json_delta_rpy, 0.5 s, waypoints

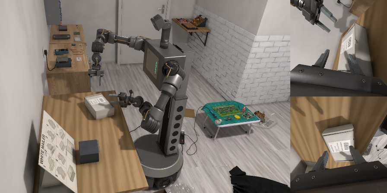R 539 -113 175, 11 29 -95, -96 -20 -17, 67. L 454 36 126, 79 -60 -14, -20 -4 -98, 58. Base. Camera 847 1538 1139, -34 -77 -53, -93 36 8

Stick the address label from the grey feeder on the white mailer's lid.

{"right": {"position": {"x": 22.4, "y": -29.9, "z": 24.7}, "rotation": {"roll": -0.1, "pitch": 0.0, "yaw": 0.0}, "grip": 0.82}, "left": {"position": {"x": -3.1, "y": 14.3, "z": 15.1}, "rotation": {"roll": -0.1, "pitch": -0.1, "yaw": 0.0}, "grip": 0.55}, "base": {"forward": 0.1, "left": 0.0, "turn_left": 0.0}}
